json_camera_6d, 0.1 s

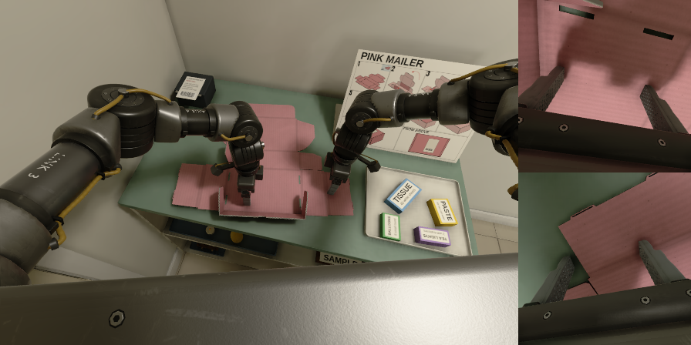R 239 22 811, -1 54 84, -26 81 -52, 85. L -34 46 796, 0 50 87, 5 -87 50, 100. Base. Camera 729, 0 -50 -87
{"right": {"position": [0.239, 0.022, 0.811], "rotation": [0.966, 0.223, -0.134, -0.260, 0.812, -0.523], "gripper": 0.085}, "left": {"position": [-0.034, 0.046, 0.796], "rotation": [-0.998, -0.049, 0.024, 0.055, -0.866, 0.496], "gripper": 0.100}, "base": [0.000, 0.000, 0.000]}

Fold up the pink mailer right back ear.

{"right": {"position": [0.239, 0.032, 0.810], "rotation": [0.966, 0.219, -0.137, -0.258, 0.802, -0.539], "gripper": 0.084}, "left": {"position": [-0.034, 0.054, 0.811], "rotation": [-0.998, -0.049, 0.026, 0.056, -0.868, 0.494], "gripper": 0.100}, "base": [0.000, 0.000, 0.000]}
